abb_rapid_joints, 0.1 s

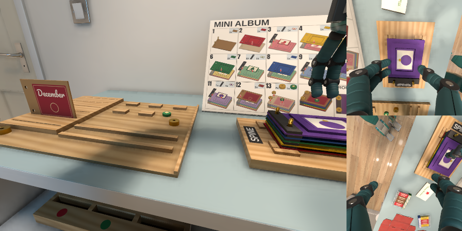R joints 106 74 -67 116 106 -95 27, 422 -194 1030, 0 0 -100, 75 66 0, 114, tips 0 -66 145, 12 65 147, -12 65 147. L joints 107 23 -64 69 86 -97 83, 527 -59 963, 2 -2 -100, -97 -25 -1, 57, tips 0 38 146, 12 -36 147, -12 -37 146. Torso joints 442. Base. Head 30 21. Camera 185 46 1020, 81 47 -36, 50 -87 0
T_ROB_R: MoveAbsJ [106.4,73.8,-66.6,116.3,106.5,-95.2,26.7], vmax, fine, tool0;
T_ROB_R: g_MoveTo 113.7;
T_ROB_R: Set_thumb [0.0,-65.9,145.4];
T_ROB_R: Set_index [11.5,65.2,146.9];
T_ROB_R: Set_middle [-11.5,64.7,146.9];
T_ROB_L: MoveAbsJ [106.6,22.8,-64.3,69.0,85.6,-96.9,82.6], vmax, fine, tool0;
T_ROB_L: g_MoveTo 57.0;
T_ROB_L: Set_thumb [0.0,37.6,145.9];
T_ROB_L: Set_index [11.5,-36.1,146.5];
T_ROB_L: Set_middle [-11.5,-36.8,146.4];
Set_torso [441.7];
Set_base [0.0,0.0,0.0];
Set_head [30.0,20.9];

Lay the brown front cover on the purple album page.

T_ROB_R: g_MoveTo 114.4;
T_ROB_R: Set_thumb [0.0,-66.3,145.5];
T_ROB_R: Set_index [11.5,64.8,146.8];
T_ROB_R: Set_middle [-11.5,64.4,146.8];
T_ROB_L: MoveAbsJ [106.7,23.0,-64.1,69.3,85.7,-97.1,82.7], vmax, fine, tool0;
T_ROB_L: g_MoveTo 45.5;
T_ROB_L: Set_thumb [0.0,28.6,144.9];
T_ROB_L: Set_index [11.5,-28.1,146.5];
T_ROB_L: Set_middle [-11.5,-28.8,146.4];
Set_base [0.0,0.2,0.0];
